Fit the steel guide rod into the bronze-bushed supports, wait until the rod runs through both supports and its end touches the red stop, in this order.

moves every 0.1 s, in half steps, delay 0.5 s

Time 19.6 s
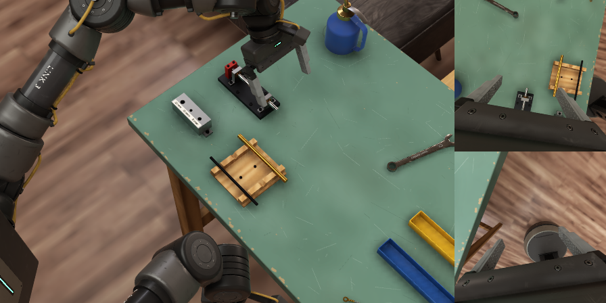C558 R491795343500600500491500400110e446708297 L520773454527592471423502436110e438714460

hold
hold
hold
hold
hold
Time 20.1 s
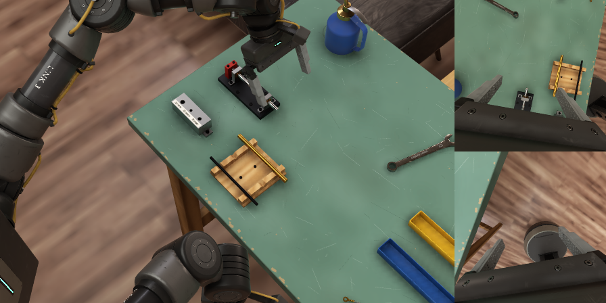C558 R491795344500600500491500400110e446708297 L520773455527592471423502436110e438714460

hold
hold
hold
hold
hold
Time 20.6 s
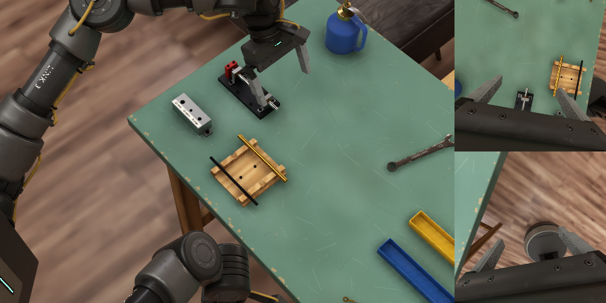C558 R491795344500600500491500400110e446708297 L520773455527592471423502436110e438714460

done
